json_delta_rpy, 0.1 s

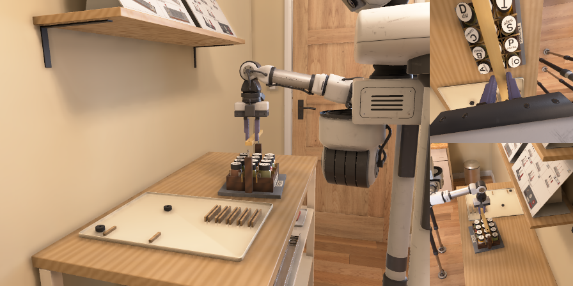R 554 -376 201, 0 0 -100, -100 -8 0, 21. Base. Camera 249 817 422, 34 -92 -19, -94 -34 -4

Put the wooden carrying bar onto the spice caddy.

{"arm": {"position": {"x": -1.8, "y": -4.6, "z": -6.4}, "grip": 0.00}}
